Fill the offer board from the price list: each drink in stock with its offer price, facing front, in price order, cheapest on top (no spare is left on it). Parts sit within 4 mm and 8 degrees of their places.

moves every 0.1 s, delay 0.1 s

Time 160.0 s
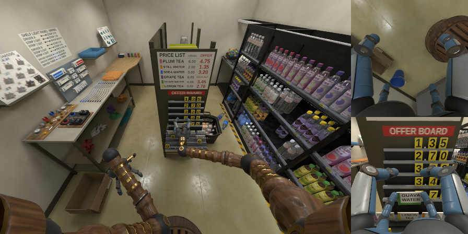C543 R512682434500498600571571501092t500447677i551500677m505559679r438495679e597642316 L411717332500600500600500500196t500610679i610500679m500390679r390500679e481669258 E500543

R470479530501499500500
R476486528502499500500
R482492524
R490498516
R496501509
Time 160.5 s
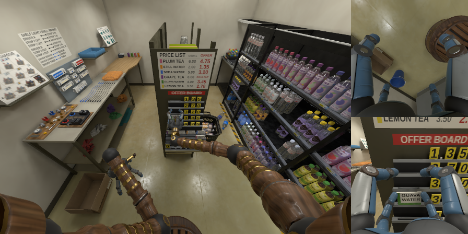C543 R499674449500495600571570503092t500447677i551500677m505559679r438495679e581637326 L411717332500600500600500500196t500610679i610500679m500390679r390500679e482669258 E500543

R500501504501500500500
hold
hold
hold
hold
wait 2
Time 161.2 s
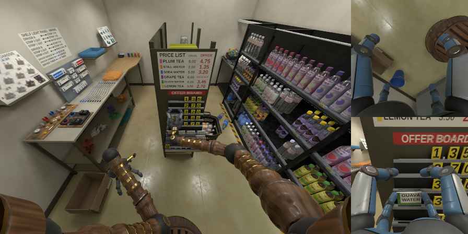C543 R499675451500494600571570504092t500447677i551500677m505559679r438495679e578636327 L411717332500600500600500500196t500610679i610500679m500390679r390500679e481669258 E500543

R501499498
hold
hold
R500499499
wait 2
R501502500500499502500
R503505500500499503500
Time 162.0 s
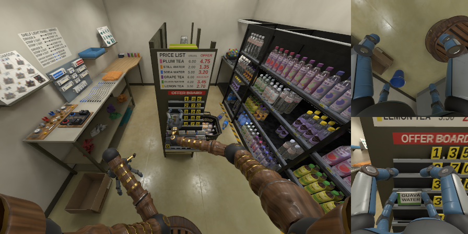C543 R499675451500494600571571504092t500447677i551500677m505559679r438495679e578636327 L411717332500600500600500500196t500610679i610500679m500390679r390500679e481669258 E500543

R503506501
R501505501500500501500
R500504500
R500504499
R500506499
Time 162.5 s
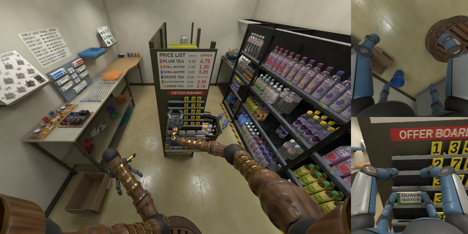C543 R500678452499494600569573504092t500447677i551500677m505559679r438495679e577637327 L411717332500600500600500500196t500610679i610500679m500390679r390500679e481669258 E500543

R500506498
R500503498
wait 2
Rm496492499
Rt500498500i502500500m496495499r507504498
R500498498t500491501i510500501m496502500r500504499
R500496494t500485501i517500501m496510500r493504500
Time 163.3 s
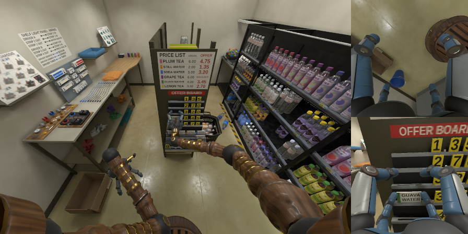C543 R499680452500494600569573504093t500446677i552500677m505558679r438495679e576638326 L411717332500600500600500500196t500610679i610500679m500390679r390500679e481669258 E500543

R502495490t500495501i507500501m496502500r501504500
R507497484t500495501i507500501m497506501r497504501
R514500480499500500500t500495500i506500500m499506500r495501500
R525505477t500494500
R533510475499500499500e534504485
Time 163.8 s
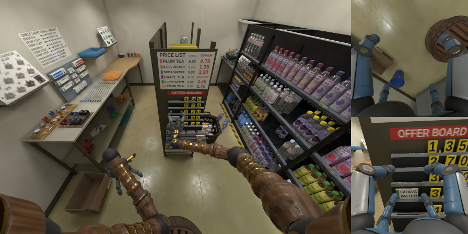C543 R503680445500496600569573504112t500434679i565500679m500566679r434500679e583639324 L411717332500600500600500500196t500610679i610500679m500390679r390500679e482669258 E500543

R536513476498500499500i502500500
R537513478
R537514478498500500500
R537514478
R538514480499500499500
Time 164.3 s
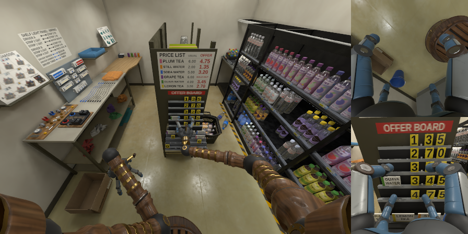C543 R521686433499499600569572501120t500431679i569500679m500570679r430500679e602642314 L411717332500600500600500500196t500610679i610500679m500390679r390500679e481669258 E500543

R538516481498500499500
R538517481498501499500
R537517481498501499500
R538517483
R537517484498500500500
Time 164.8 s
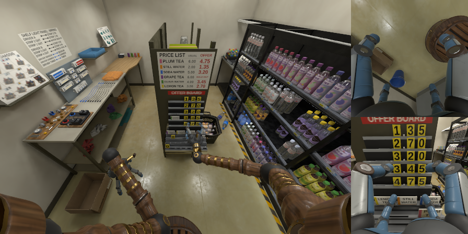C543 R544697422500503600570571498120t500431679i569500679m500570679r430500679e620641301 L411717332500600500600500500196t500610679i610500679m500390679r390500679e481670259 E500543

R532516487498500500500
R525515491498500499500
R516512495498501499500
R509508499498501499500
R503504500
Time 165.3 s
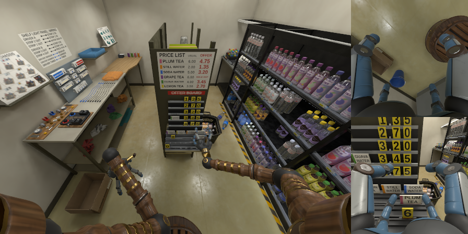C543 R557704417500506600571571496120t500431679i569500679m500570679r430500679e625639296 L411717332500600500600500500196t500610679i610500679m500390679r390500679e481670259 E500543

hold
hold
hold
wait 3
R498498499
hold
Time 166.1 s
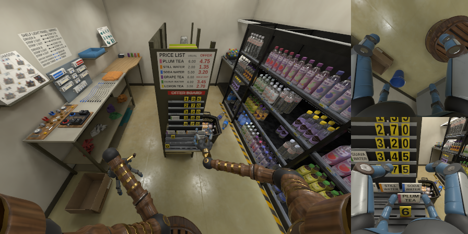C543 R558706418500507600571570495120t500431679i569500679m500570679r430500679e625639296 L411717332500600500600500500196t500610679i610500679m500390679r390500679e481670259 E500543

hold
hold
R499503505
R499507510
R499507509
R499504506t500503500i497500500m500497500r503500500
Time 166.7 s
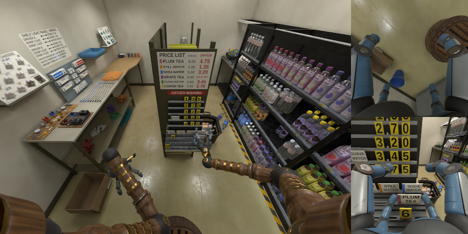C543 R558708421500507600571570495120t500431679i569500679m500570679r430500679e623640298 L411717332500600500600500500196t500610679i610500679m500390679r390500679e481670259 E500543

R499502502t500505500i495500500m500495500r508500500
Rt500507500i492500500m500492500r512500500
R499500498t500511500i489500500m500489500r512500500
Rt500512500i488500500m500488500r507500500
R499500499t500512500i488500500m499500500r498502500
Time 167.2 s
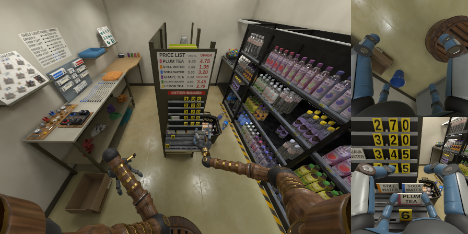C543 R558709422500507600571570495107t500438679i562500679m501565679r438498679e622641299 L411717332500600500600500500196t500610679i610500679m500390679r390500679e481669259 E500543

Rt500499500i499500500m498496499r504502499
R499499499t500499499i498500499m498492498r510502498
Rt500499499i498500498m498491498r512502498
hold
hold
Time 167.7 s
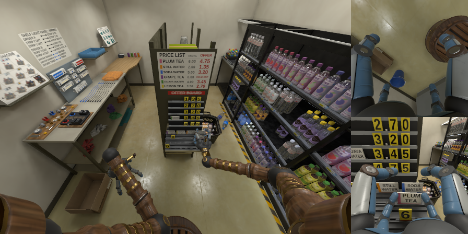C543 R558710422500507600571570495097t500446678i552500677m504562679r441496679e622641299 L411717332500600500600500500196t500610679i610500679m500390679r390500679e481670259 E500543

R499499496504500500500
R499498494507500500500
R499495494505500500500
R499491497
R499490498501500500500
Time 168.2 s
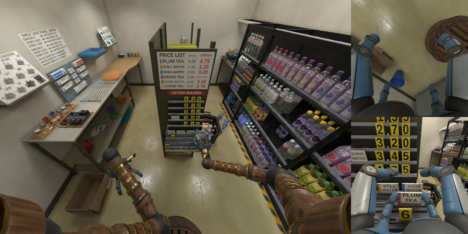C543 R558709420500501600571570499096t500446678i551500677m504562678r441496679e621642298 L411717332500600500600500500196t500610679i610500679m500390679r390500679e481669258 E500543

R499489499
R496485500
R491480501501500500500
R480477503
R470476506501500500500
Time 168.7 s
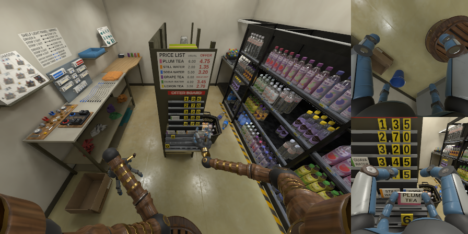C543 R556700421500500600571571500096t500446678i551500677m504562678r441496679e622640299 L411717332500600500600500500196t500610679i610500679m500390679r390500679e481670259 E500543

R463478509
R459481510501500500500
R458484511
R458487512502500500500
R458489512
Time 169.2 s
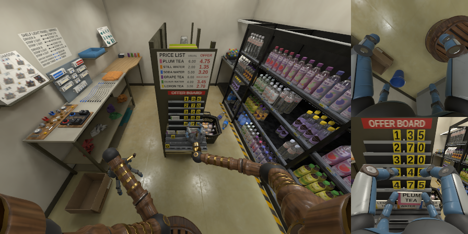C543 R538691426500499600571571501096t500446678i551500677m504562678r441496679e614642305 L411717332500600500600500500196t500610679i610500679m500390679r390500679e481669258 E500543

R458490512
R458491514
R457494514501499500500
R458496515
R460498517
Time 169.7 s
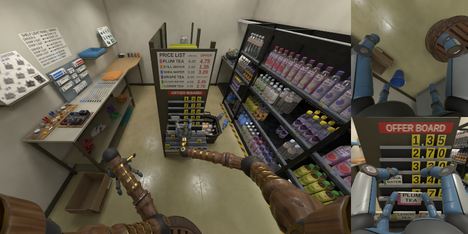C543 R515686434500497600571571502096t500446678i551500677m504562678r441496679e595644315 L411717332500600500600500500196t500610679i610500679m500390679r390500679e481669258 E500543

R466500517501500500500
R474502515
R485503512
R494503508501499500500
R499502503
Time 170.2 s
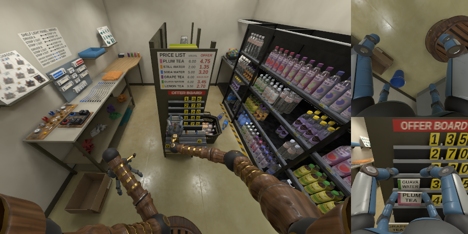C543 R499688443500495600571571503096t500446678i551500677m504562678r441496679e576643322 L411717332500600500600500500196t500610679i610500679m500390679r390500679e482669258 E500543

hold
hold
hold
hold
R501499499
hold
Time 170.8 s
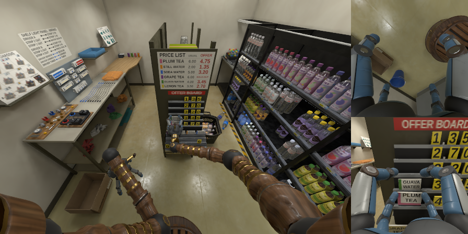C543 R498688444500495600571570504096t500446678i551500677m504562678r441496679e575643322 L411717332500600500600500500196t500610679i610500679m500390679r390500679e481669258 E500543

R501499499
hold
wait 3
R499501499501500498500
R498503499501500497500
R498504500
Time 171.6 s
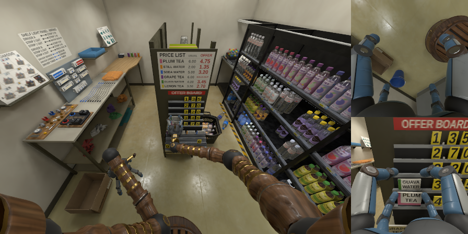C543 R499689444500494600572570504096t500446678i551500677m504562678r441496679e575643322 L411717332500600500600500500196t500610679i610500679m500390679r390500679e481669258 E500543

R499504501500500499500
R500505500
R500505499
R500506499
R501506499
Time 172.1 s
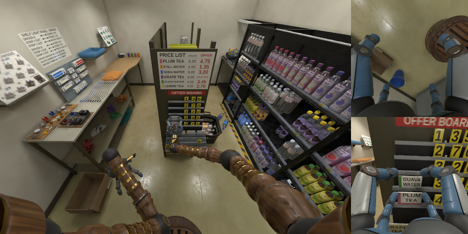C543 R498692445499494600573568505096t500446678i551500677m504562678r441496679e572644322 L411717332500600500600500500196t500610679i610500679m500390679r390500679e481669258 E500543

hold
hold
R500499499
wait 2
R500498498t500499500i500500501m496492499r507504499
R500498497t500495500i505500501m496496499r502504499
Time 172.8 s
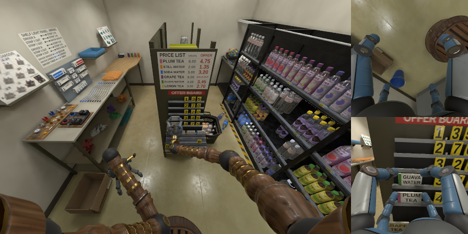C543 R498694445500494600573568505096t500446678i551500677m504562678r441495679e571644322 L411717332500600500600500500196t500610679i610500679m500390679r390500679e481669258 E500543

R500496494t500488501i514500502m496504500r494504500
R501495490t500495501i508500501m496498500r499504500
R505496483495500500500t500493501i510500501m496503501r494504500e519500497
R510498478490500501500t500493500i509500500m499506500r492501500
R520504476488500501500
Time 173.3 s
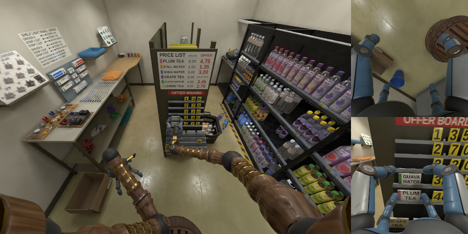C543 R499693440500497600573568502106t500438679i561500679m500563679r438500679e577644321 L411717332500600500600500500196t500610679i610500679m500390679r390500679e482669258 E500543

R528512477488500501500m500505500
R528516484488501501500
R522517493487501501500
R514515500487500501500
R507510503488500501500
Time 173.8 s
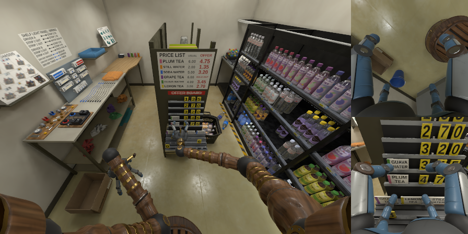C543 R511700431500520598572568486120t500431679i569500679m500570679r431500679e594645314 L411717332500600500600500500196t500610679i610500679m500390679r390500679e481669259 E500543

R502504501493500501500
hold
hold
hold
R500502505
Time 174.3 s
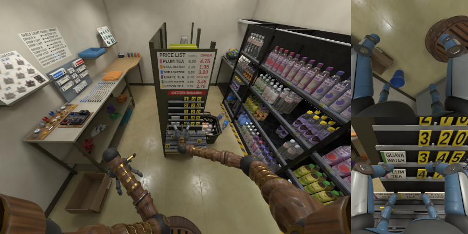C543 R513703432500531595571567479120t500431679i569500679m500570679r431500679e596643315 L411717332500600500600500500196t500610679i610500679m500390679r390500679e481669258 E500543

R500505510500501500500
R499505510
R499504506t500503500i497500500m500497500r503500500
R500502502t500505500i495500500m500492500r505500500
R500500500t500507500i492500500r507500500
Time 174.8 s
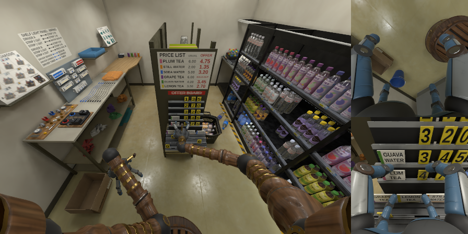C543 R513705436501531595571567478117t500432679i568500679m500568679r432500679e593643316 L411717332500600500600500500196t500610679i610500679m500390679r390500679e481669258 E500543

R500500499t500511500i489500500m500489500
R500500499t500512500i488500500m500501500r499501500
R500500499t500512500i488500500
Rt500499500i499500500m499496499r504501500
Rt500503499i494500499m500486498r514501499
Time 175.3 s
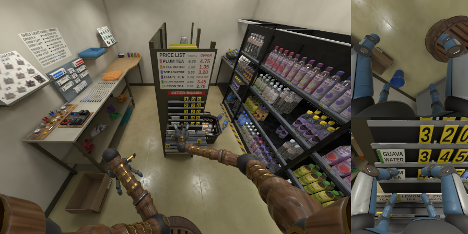C543 R513706436500531595571567478097t500448679i553500679m500565679r434499679e593643317 L411717332500600500600500500196t500610679i610500679m500390679r390500679e481669258 E500543

R500500499t500503498i494500498m500484498r515501498
Rt500506499i492500498m499484498r515501498
hold
Ri498500500
R500498499502500500500m496488498
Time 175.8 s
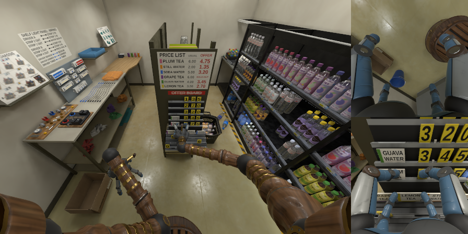C543 R513706436500531595571567478089t500451677i547500677m504560679r438496679e593643316 L411717332500600500600500500196t500610679i610500679m500390679r390500679e481669258 E500543

R500497496505500500500
R500495494506500500500
R499493495504500500500
R499491497
R500491499501500499500
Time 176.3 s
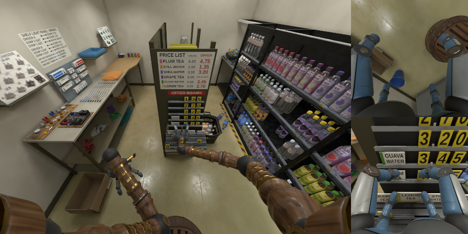C543 R513704434500525597571568482087t500451678i546500677m506558679r440494679e593644315 L411717332500600500600500500196t500610679i610500679m500390679r390500679e481669258 E500543

R500488499
R500482499501500500500
R500473500
R498465501501500500500
R496458502501500500500
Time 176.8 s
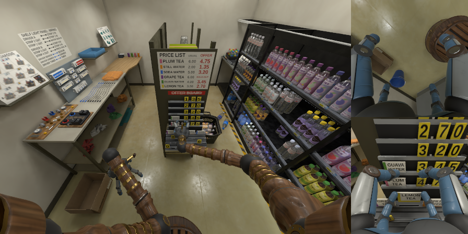C543 R512692435500524597571568483087t500451678i546500677m506558679r440494679e597641317 L411717332500600500600500500196t500610679i610500679m500390679r390500679e481669258 E500543

R496452505
R494450508501500500500
R493449511
R491451513502500500500
R489452517
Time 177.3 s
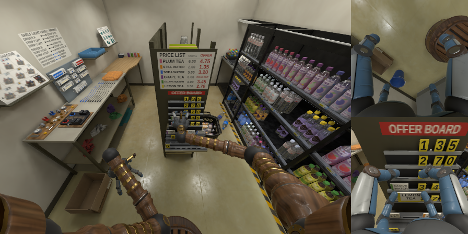C543 R510668439500523597571568484087t500451678i546500677m506558679r440494679e600633322 L411717332500600500600500500196t500610679i610500679m500390679r390500679e481669258 E500543

R487455521
R486458526501500500500
R485464530
R484472535501500500500
R486483536
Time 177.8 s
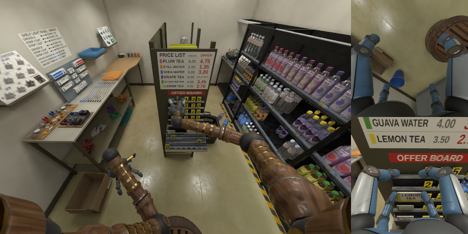C543 R503647454501521598571569485087t500451678i546500677m506558679r440494679e594621333 L411717332500600500600500500196t500610679i610500679m500390679r390500679e481669258 E500543

R490496531501499500500
R495505523502499500500
R499507514
R501505506
hold
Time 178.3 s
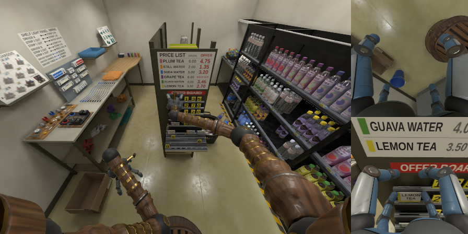C543 R499646467500519598571569486087t500451678i546500677m506558679r440494679e584616339 L411717332500600500600500500196t500610679i610500679m500390679r390500679e482669258 E500543

hold
R500500499
R500500499
hold
R500500498502500501500
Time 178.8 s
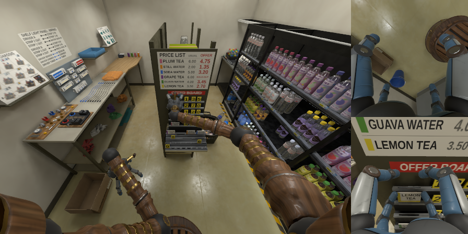C543 R499647468500519598571569486087t500451678i546500677m506558679r440494679e583616339 L411717332500600500600500500196t500610679i610500679m500390679r390500679e481669258 E500543

R501503497505500501500
R501506497505500501500
R500506499
R499504500
R500504499
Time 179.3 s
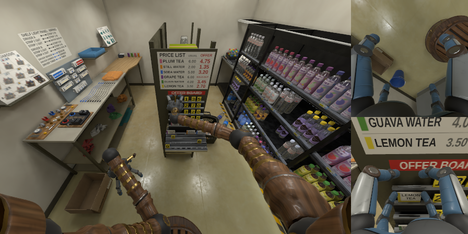C543 R499649468500514599570571490087t500451678i546500677m506558679r440494679e582619338 L411717332500600500600500500196t500610679i610500679m500390679r390500679e481669258 E500543

R500505498r510506498
R500507498
R500505499
hold
R500500499
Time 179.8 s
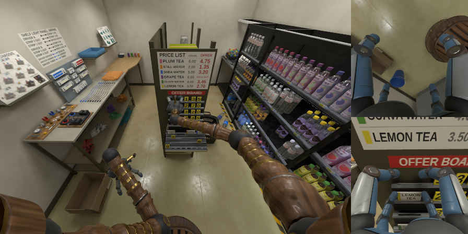C543 R499652468500514599570571490087t500451678i546500677m507558679r441494679e581621337 L411717332500600500600500500196t500610679i610500679m500390679r390500679e481669258 E500543

hold
hold
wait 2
R500498498m496491498r509504498
R500498497t500496501i504500501m496494499r506504499
R500496494t500487501i514500502m496504500r497504500
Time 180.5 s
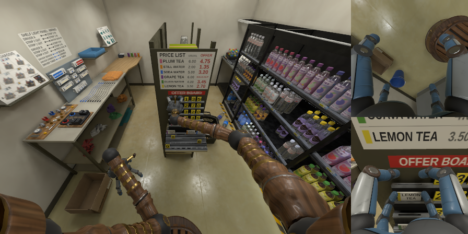C543 R499652468500514599570571490086t500451678i546500677m507557679r441494679e582621337 L411717332500600500600500500196t500610679i610500679m500390679r390500679e481669258 E500543

R501496490t500493501i509500501m496499500r503504500
R505500484t500491500i511500501m496504500r497504500
R510507478501500500500t500490500i512500500m495509500r492504500
R516516474t500488500i513500500m496511500r489503500
R521523473502500499500
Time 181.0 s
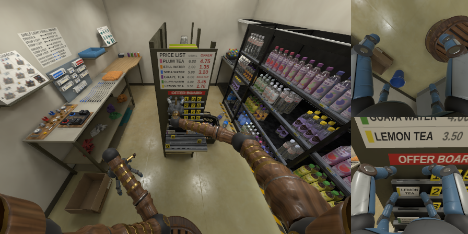C543 R501653461500514599570571490103t500438679i560500679m502561679r439498679e587623334 L411717332500600500600500500196t500610679i610500679m500390679r390500679e482669258 E500543

R524528473
R524529474m500502500
R524530475502500500500
R524531476
R524531477
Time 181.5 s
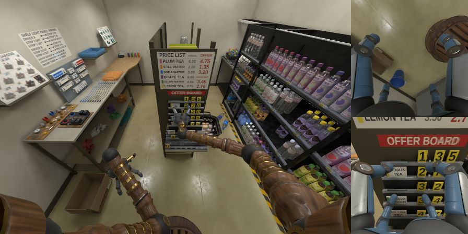C543 R513668447500512599571570492120t500430679i569500679m500569679r431500679e599634323 L411717332500600500600500500196t500610679i610500679m500390679r390500679e481669258 E500543

R524532477501501500500
R524532478
R524533479501500500500
R524533480501500500500
R523533481501500499500
